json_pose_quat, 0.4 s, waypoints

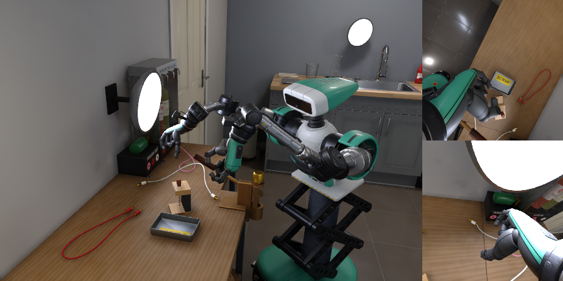R 693 -240 154, 27 9 -96, 30 -95 -1, 44, tips 15 3 125, 15 80 113, 6 44 74, -10 40 67, -21 39 60. L 733 138 249, 46 -70 -54, -3 -62 78, 12, tips 18 -28 107, 17 -66 107, 6 -43 74, -10 -40 66, -21 -39 60. Base. Camera 1223 957 720, -49 -79 -37, -86 52 2
{"right": {"position": [0.693, -0.240, 0.154], "rotation": [0.025, -0.978, -0.151, -0.140], "gripper": 0.044, "thumb": [0.015, 0.003, 0.125], "index": [0.015, 0.080, 0.113], "middle": [0.006, 0.044, 0.074], "ring": [-0.010, 0.040, 0.067], "little": [-0.021, 0.039, 0.060]}, "left": {"position": [0.733, 0.138, 0.249], "rotation": [0.427, 0.872, 0.091, 0.220], "gripper": 0.012, "thumb": [0.018, -0.028, 0.107], "index": [0.017, -0.066, 0.107], "middle": [0.006, -0.043, 0.074], "ring": [-0.010, -0.040, 0.066], "little": [-0.021, -0.039, 0.060]}, "base": [0.000, 0.000, 0.000]}

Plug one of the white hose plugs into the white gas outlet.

{"right": {"position": [0.772, -0.264, 0.074], "rotation": [0.011, -0.983, -0.091, -0.162], "gripper": 0.024, "thumb": [0.016, 0.018, 0.106], "index": [0.017, 0.069, 0.108], "middle": [0.006, 0.044, 0.075], "ring": [-0.010, 0.040, 0.066], "little": [-0.021, 0.038, 0.060]}, "left": {"position": [0.732, 0.138, 0.250], "gripper": 0.013, "middle": [0.006, -0.044, 0.074], "little": [-0.021, -0.039, 0.059]}, "base": [0.000, 0.001, 0.001]}
